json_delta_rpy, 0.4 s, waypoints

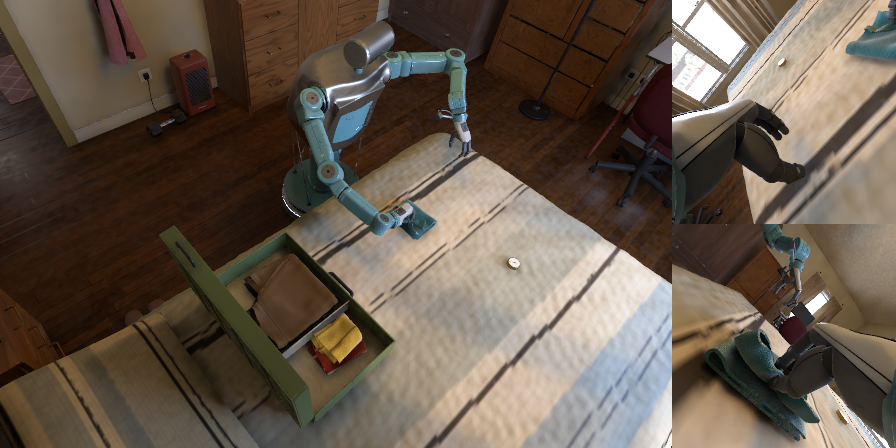R 664 -117 42, 8 53 -84, -1 85 53, 1, tips 14 31 124, 22 49 125, 3 47 126. L 575 269 146, -4 0 -100, -99 14 4, 54, tips 15 -13 125, 21 -81 125, 4 -81 125. Base. Camera 1229 -1156 1409, -42 45 -79, 66 75 7

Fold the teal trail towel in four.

{"right": {"position": {"x": -0.3, "y": -1.8, "z": -0.2}, "rotation": {"roll": -0.9, "pitch": 0.1, "yaw": 0.0}, "grip": 0.31, "thumb": {"thumb_x": 1.3, "thumb_y": -9.4, "thumb_z": -0.3}, "index": {"index_x": 0.7, "index_y": 21.9, "index_z": 0.5}, "middle": {"middle_x": 1.2, "middle_y": 23.3, "middle_z": -0.1}}, "left": {"position": {"x": 0.1, "y": -0.1, "z": -0.2}, "thumb": {"thumb_x": 0.1, "thumb_y": 0.9, "thumb_z": 0.0}, "index": {"index_x": 0.0, "index_y": -0.2, "index_z": 0.0}, "middle": {"middle_x": 0.1, "middle_y": 0.5, "middle_z": -0.1}}, "base": {"forward": 0.0, "left": -0.1, "turn_left": 0.0}}
